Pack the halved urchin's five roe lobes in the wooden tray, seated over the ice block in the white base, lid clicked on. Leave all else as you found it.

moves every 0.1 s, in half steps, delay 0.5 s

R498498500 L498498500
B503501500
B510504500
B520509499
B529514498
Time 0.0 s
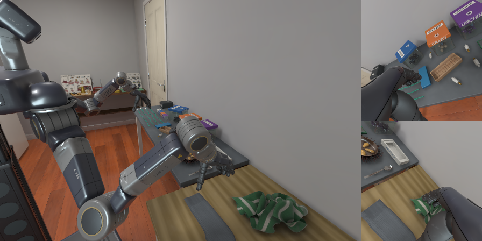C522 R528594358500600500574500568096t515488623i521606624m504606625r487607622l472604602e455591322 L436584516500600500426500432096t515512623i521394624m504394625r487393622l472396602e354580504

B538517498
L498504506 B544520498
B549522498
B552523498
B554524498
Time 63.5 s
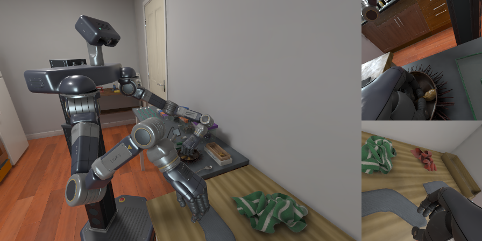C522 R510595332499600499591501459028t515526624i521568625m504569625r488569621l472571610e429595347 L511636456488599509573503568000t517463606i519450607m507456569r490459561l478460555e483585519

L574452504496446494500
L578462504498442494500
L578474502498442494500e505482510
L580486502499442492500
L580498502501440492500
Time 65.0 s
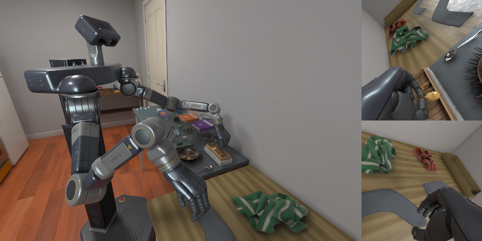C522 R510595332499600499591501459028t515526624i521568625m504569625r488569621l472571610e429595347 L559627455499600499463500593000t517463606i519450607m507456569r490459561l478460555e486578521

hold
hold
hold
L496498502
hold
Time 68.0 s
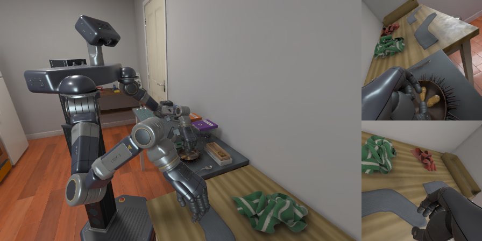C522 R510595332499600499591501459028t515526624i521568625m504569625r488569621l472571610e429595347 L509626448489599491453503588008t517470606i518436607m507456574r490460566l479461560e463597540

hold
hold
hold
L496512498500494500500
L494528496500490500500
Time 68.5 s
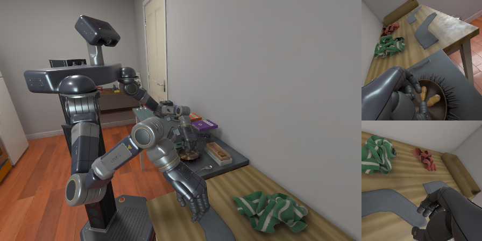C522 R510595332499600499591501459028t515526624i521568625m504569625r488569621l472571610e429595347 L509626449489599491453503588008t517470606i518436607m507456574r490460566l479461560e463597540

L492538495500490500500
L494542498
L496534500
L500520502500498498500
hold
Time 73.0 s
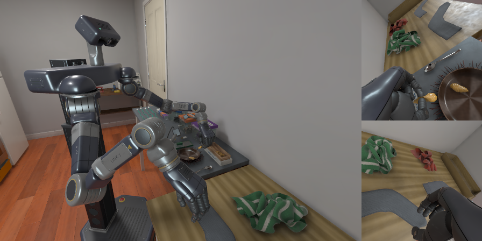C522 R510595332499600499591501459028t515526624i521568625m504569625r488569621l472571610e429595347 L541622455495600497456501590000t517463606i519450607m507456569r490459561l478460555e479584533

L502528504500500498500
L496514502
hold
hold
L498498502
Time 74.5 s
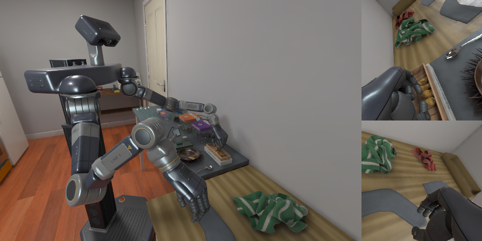C522 R510595332499600499591501459028t515526624i521568625m504569625r488569621l472571610e429595347 L552624457499600499446500584007t517469607i518437608m507457573r490460566l478460558e482581530

L437506481494444502500
L435510481494444502500e486534469
L437514481494444502500e489532463
L439518481496446500500e489532455
L443516484496450500500e492530451
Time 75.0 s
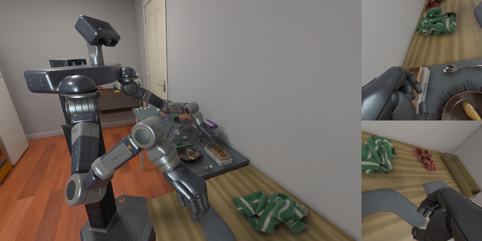C522 R510595332499600499591501459028t515526624i521568625m504569625r488569621l472571610e429595347 L535621451498600493411502545009t517470606i518436608m507456574r490460566l479461560e474590534

L457512487496462500500e495520462
L475508492498476500500
L486504499500490500500
hold
L500500502500500500500
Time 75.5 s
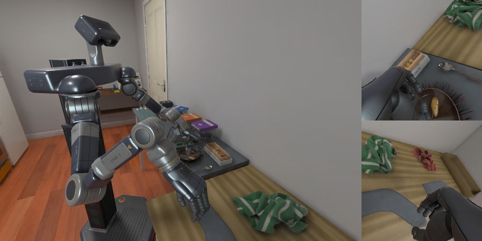C522 R510595332499600499591501459028t515526624i521568625m504569625r488569621l472571610e429595347 L518625446503599487400503494009t517470606i518436608m507456574r490460566l479461560e470600524

hold
L498498502500498500500
L500500502500492500500
L502504502500484500500
L502506502500472500500
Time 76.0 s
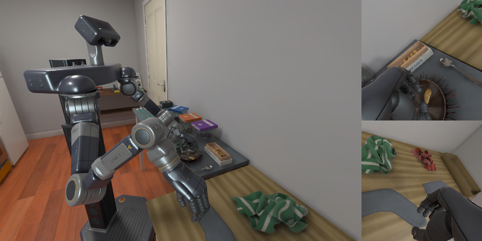C522 R510595332499600499591501459028t515526624i521568625m504569625r488569621l472571610e429595347 L514627445505599487401503483009t517470606i518436608m507456574r490460566l479461560e469601520

L504508502500464500500
L504508502500462500500
L504508502500462500500
L504508502500462500500e511494463
L504508504500462500500e513492465
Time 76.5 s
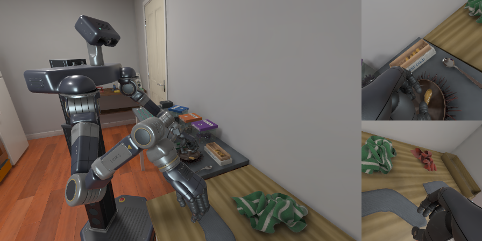C522 R510595332499600499591501459028t515526624i521568625m504569625r488569621l472571610e429595347 L515627445507599488404503471009t517470606i518436608m507456574r490460566l479461560e470602517

L506506504500462500500
L506510502500464500500
L502522502500472500500
L500530502500484500500
L500526502
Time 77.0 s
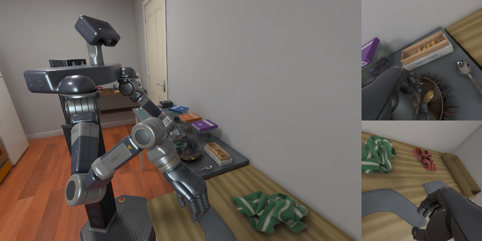C522 R510595332499600499591501459028t515526624i521568625m504569625r488569621l472571610e429595347 L517630445510599491422503438009t517470606i518436608m507456574r490460566l479461560e472601506

L498518504
L498510502
L498504502500500500500
Lt500500501
hold
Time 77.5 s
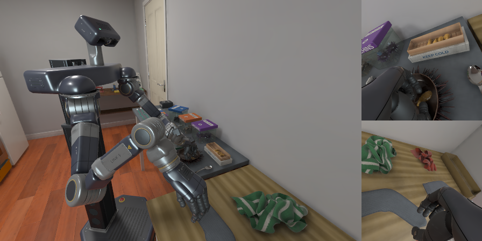C522 R510595332499600499591501459028t515526624i521568625m504569625r488569621l472571610e429595347 L518636445512599493437502422009t517470606i518436608m507456574r490460566l479461560e471602500

Lt500497501i500504500
Lt500496501
Li500505500
Lt500497501i501505500
Li501505500
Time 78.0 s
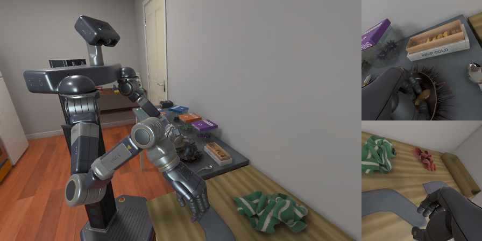C522 R510595332499600499591501459028t515526624i521568625m504569625r488569621l472571610e429595347 L518637445512599493437503422008t517469605i518436608m507456574r490460566l479461560e471602500

Li501505500
Lt500498500i500505500
Lt500497501i500505500
Li500505499
Lt500497500i501505499
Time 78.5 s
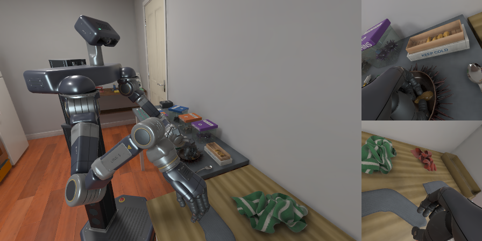C522 R510595332499600499591501459028t515526624i521568625m504569625r488569621l472571610e429595347 L518637445512599493437502422000t518465606i519443608m507456574r490460566l479461560e471602500

Lt500497500i501505499
Lt500500499i500501499
Lt500498499i500503498m500500498r500499498l500500498
Lm500500497r500500497l500500497
Lm500500497r500500497
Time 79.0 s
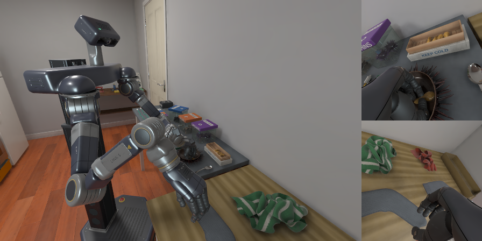C522 R510595332499600499591501459028t515526624i521568625m504569625r488569621l472571610e429595347 L518637445512599493437503422000t518463606i519448608m507456574r490460566l479461560e471602500

Lm500500497r500500497l500499498
Lm500500497l500499498
Lr500499498
hold
L498502502
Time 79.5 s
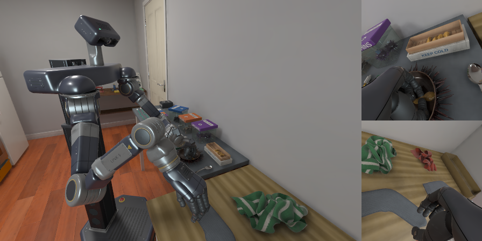C522 R510595332499600499591501459028t515526624i521568625m504569625r488569621l472571610e429595347 L518637445512599493437503422000t517463606i519449608m507456572r490460564l479461557e471602500

L498498502
L498494502
L498488502
L498482502
L502474504500504500500
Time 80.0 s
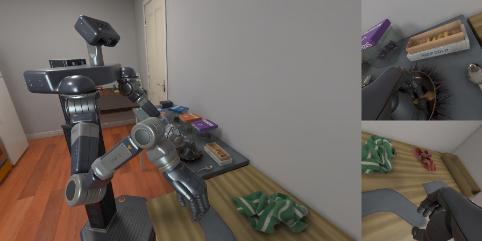C522 R510595332499600499591501459028t515526624i521568625m504569625r488569621l472571610e429595347 L518637445512599493437503422000t517463606i519449608m507456569r490459561l478460555e471602500

L508464507500512500500
L519452511500532502500e520480534
L531444516502550502500e524474552
L539444521502560502500e520476560
L539450521504562502500e513478561
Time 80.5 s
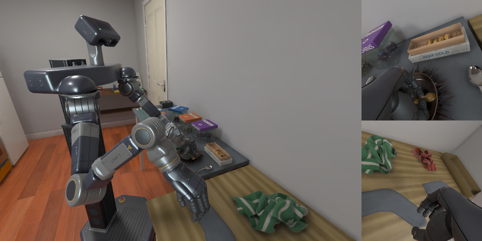C522 R510595332499600499591501459028t515526624i521568625m504569625r488569621l472571610e429595347 L518633446512599493436503423000t517463606i519449608m507456569r490459561l478460555e472601500

L539452521504562502500e510474559
L539454519504562502500e508474557
L539462519502562500500e504476554
L539472521502562500500
L539486521504562500500
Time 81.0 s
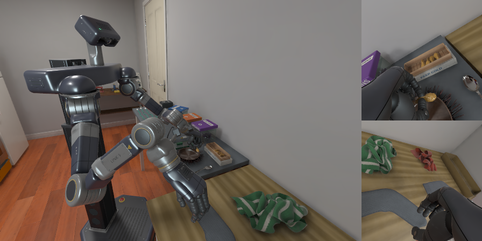C522 R510595332499600499591501459028t515526624i521568625m504569625r488569621l472571610e429595347 L527619449506599491408502460000t517463606i519449608m507456569r490459561l478460555e477595514

L537502519504562500500
L537518519504562498500
L537530519504562498500
L539536521502562498500e503486514
L539536521502562496500
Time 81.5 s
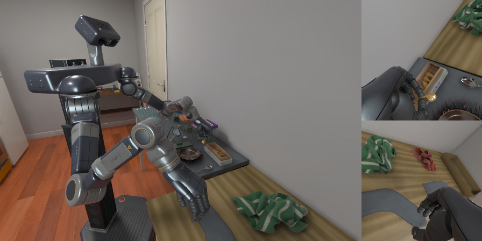C522 R510595332499600499591501459028t515526624i521568625m504569625r488569621l472571610e429595347 L538611454500600493402501519000t517463606i519449608m507456569r490459561l478460555e478589528

L535536519502562496500
L531536516502558496500t501497499
L525536514502546496500
L515538509502532496500
L508534505500518498500
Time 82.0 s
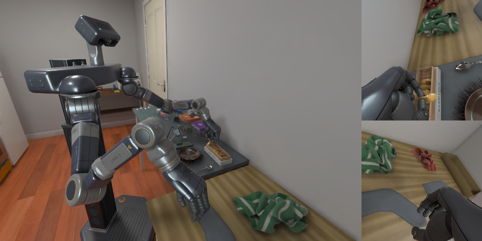C522 R510595332499600499591501459028t515526624i521568625m504569625r488569621l472571610e429595347 L549618459498600498429500571000t517463606i519450608m507456569r490459561l478460555e478585533

L500528502
L498514502
hold
hold
R497502518500492500500 L496498502
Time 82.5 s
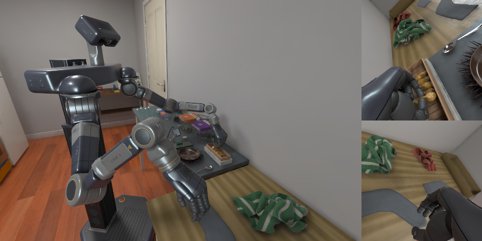C522 R510595332499600499591501459028t515526624i521568625m504569625r488569621l472571610e429595347 L556629462500600500460500592000t517463606i519450608m507456569r490459561l478460555e482584527

R495504540500482500500 L496494502t500500499i500499499m500500501r500500501l501500501
R493508570500470500500 L496482504t500503500i499493500m499501503r500500502l501501502
R491512594500460500500 L495466508500498500500t500506501i498489500m499500505r500501505l501502503
R490516606500454500500 L486440521500490500500i499490501m500501503r500501503l500501503e498482532
R490516608500452500500 L475420536500482500500t500503500m500500502r500500502
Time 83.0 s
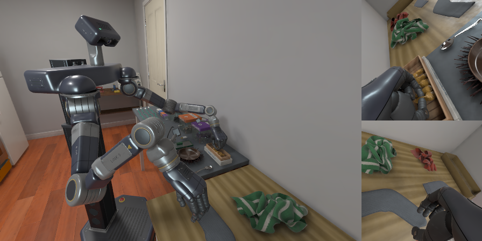C522 R510595334499600499592501461028t515526624i521568625m504569625r488569621l472571610e429596348 L556631462500600500461500592000t517463606i519450608m507456569r490459561l478460555e481584526

R490516608502450500500e501514518 L466414550500474500500m500500501
R490516608502450500500e503512516 L460418557500470500500r500500501
R490516608500452500500e509510517 L457422561500470500500
R490516608500452500500 L457424563500468502500
R492516608502452500500 L457426565502466502500
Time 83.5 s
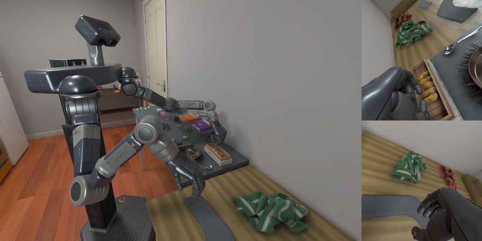C522 R508599358499600498600501499028t515526624i521568625m504569625r488569621l472571610e428602353 L553618467500600500454500589006t517468607i518438608m506457573r490460565l479461559e480582533

R492516606502452500500 L455430567502466502500
R490516606502452500500 L450444574500462500500
R490516606502452500500 L444462582500458500500e448498548
R490516608500452500500 L441480586500458502500
R490516606500452498500e539488515 L441496586500456502500
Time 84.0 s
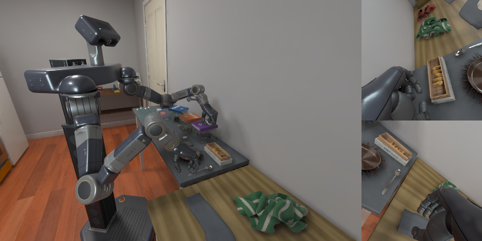C522 R506604388499600499589501545028t515526624i521568625m504569625r488569621l472571610e431604358 L542597484500600500429500570006t517468606i518437608m506457574r490460566l479461559e472579549

R490516606502452498500 L441506586500456502500
R490516606502452500500 L444510580502458502500
R490516606502452500500 L457508561502468500500
R492516604502452500500 L473504538500480500500
R492516604502452500500 L487502517
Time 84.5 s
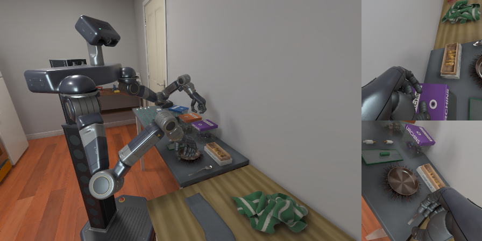C522 R504609419500600498559501581028t515526624i521568625m504569625r488569621l472571610e440603363 L527588507501600500407501537006t517468606i518437608m506457574r490460566l479461559e456580561

R490516604502452500500
R490516604502452500500e558468558
R490516604500452498500e555464566
R490516604502454498500e550464578
R489514595502456500500
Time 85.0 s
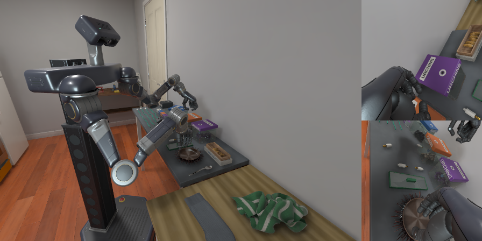C522 R503614448500600499516501599028t515526624i521568625m504569625r488569621l472571610e455598373 L518590521501600500401501512006t517468606i518437608m506457574r490460566l479461559e443586564

R493510572502466500500
R495504544502480498500
R497502518502492498500
hold
R498498498500500500500
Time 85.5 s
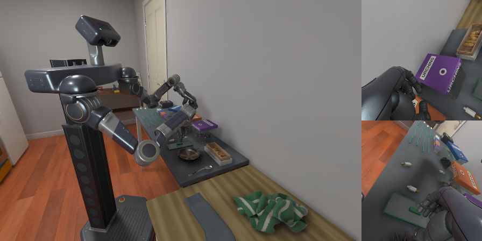C522 R501619478500600499470501595028t515526624i521568625m504569625r488569621l472571610e470588394 L518590521500600500401500513006t517468606i518437608m506457574r490460566l479461559e444585564

hold
hold
hold
hold
R498498496 L496498496
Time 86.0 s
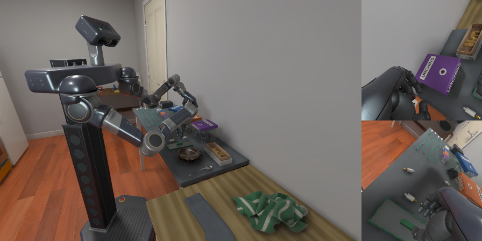C522 R500620484500600500461500592028t515526624i521568625m504569625r488569621l472571610e472586400 L518590521500600500401500513006t517468606i518437608m506457574r490460566l479461559e444585564

hold
R498500496 L498498496
hold
hold
hold
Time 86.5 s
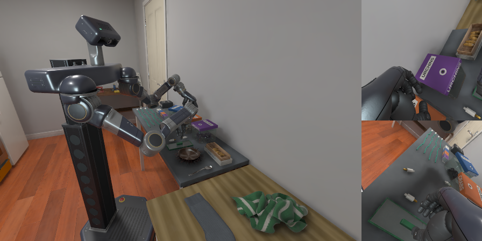C522 R500620484500600500461500592028t515526624i521568625m504569625r488569621l472571610e472586400 L518590521500600500401500513006t517468606i518437608m506457574r490460566l479461559e444585564

R496512498
R496526498
R496540498
R496548498
R496538498502500500500
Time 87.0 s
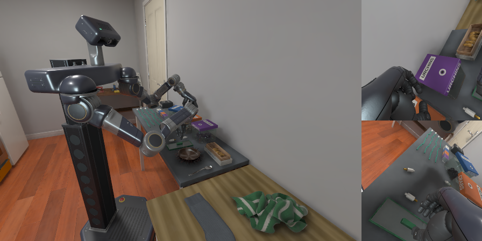C522 R500620484500600500461500592028t515526624i521568625m504569625r488569621l472571610e472586400 L518590521500600500401500513006t517468606i518437608m506457574r490460566l479461559e444585564

R496524498
hold
R498502500
hold
hold
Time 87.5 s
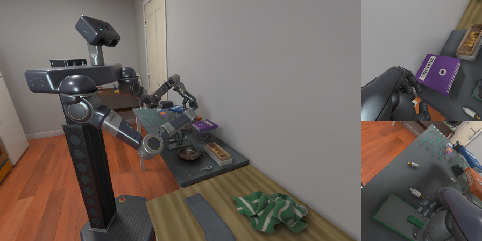C522 R500630483500600500461500592028t515526624i521568625m504569625r488569621l472571610e469590400 L518590521500600500401500513006t517468606i518437608m506457574r490460566l479461559e444585564

Rt500504500i500496500m500495500r500496500l500496500
Rt500505500i500495500r500495500l500495500
R498498498t500505500i500495500m501494500r500495500l500495500
Rt500504500i500495500m500494500r500495500l500494500
Rt500504500i500495500m500494500r500495500l500494500
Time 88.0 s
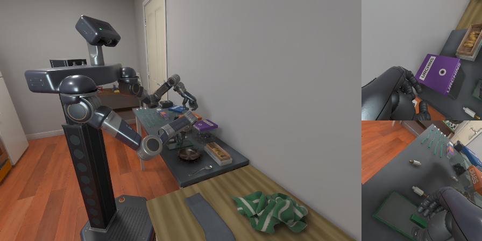C522 R500632484500600500461500592028t515526624i521568625m504569625r488569621l472571610e468591400 L518590521500600500401500513006t517468606i518437608m506457574r490460566l479461559e444585564

Rt500504500i500495500m500494500r500495500l500494500
Rt500504500i500495500m500494500r500495500l500494500
Rt499500500i500495500m500499500r500495500l500494500
Rt500502500i500499500m500498499r500494500l500494499
Rt500507498i500498499m500497498r500494500
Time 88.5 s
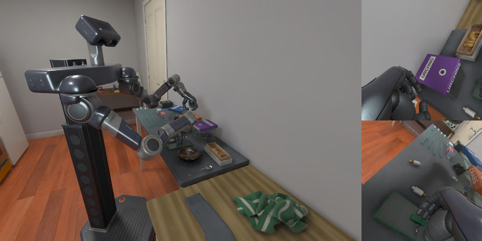C522 R500632483500600500461500592013t515532624i521561626m504560626r488561622l472563610e468591400 L518590521500600500401500513006t517468606i518437608m506457574r490460566l479461559e444585564

Rt501512496i500496498m500496498r500496500
Rt501514495i500494497
Rt501512496i500494498m501496498
hold
hold
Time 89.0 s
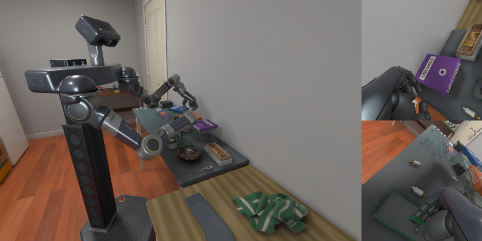C522 R500631483500600500461500592009t515533625i521557626m504557626r487553622l472554609e468591400 L518590521500600500401500513006t517468606i518437608m506457574r490460566l479461559e444585564

R498482498
R500462496500502500500
R509438489500510500500e515476487
R522424476500522500500e516474475
R541436457500540500500e507486462
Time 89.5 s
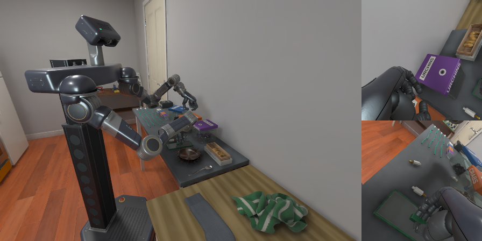C522 R500632483500600500461500592008t516535624i521558626m504557626r487551622l472553609e468591400 L518590521500600500401500513006t517468606i518437608m506457574r490460566l479461559e444585564

R558458442500554500500e497498454
R567470437500560500500e493500453
R569474437500562500500
R570480445500562498500
R574486455500560500500
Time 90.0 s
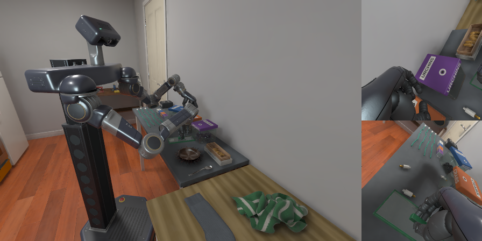C522 R506616478500600500478500598008t516535624i521558626m504557626r487551622l472553609e471587394 L518590521500600500401500513006t517468606i518437608m506457574r490460566l479461559e444585564

R579490464500560500500
R584494472498562498500
R588500481498562498500
R587504486500562498500e522472526
R585506488500560498500
